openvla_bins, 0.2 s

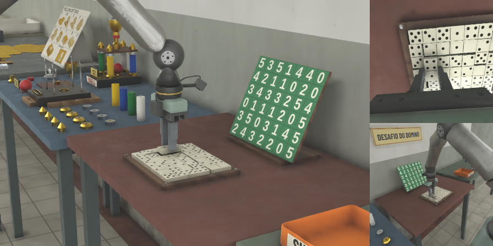R -40 51 1364, 0 96 28, 49 25 -84, 27. Base. Camera 475, 0 -96 -28

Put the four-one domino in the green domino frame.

127 135 128 128 128 128 0 128 128 128
